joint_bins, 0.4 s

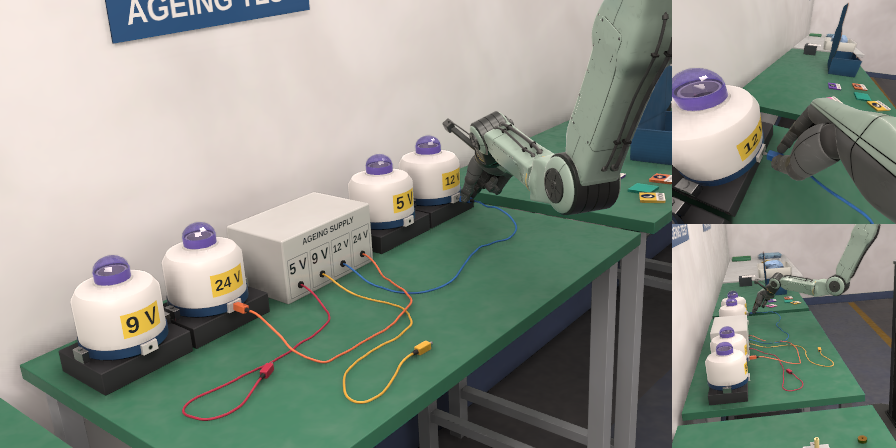R joints 33 20 78 -20 -55 74, 651 -405 866, 52 0 -85, -1 -100 0, 0, tips 21 41 149, 22 68 151, 8 53 78, -13 50 69. Torso joints 697. Base. Camera -344 1059 1446, 66 -67 -34, -73 -68 -8

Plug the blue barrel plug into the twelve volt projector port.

126 132 123 126 128 129 0 128 129 127 128 126 127 128 128 128 128 128 128 128 128 128 128
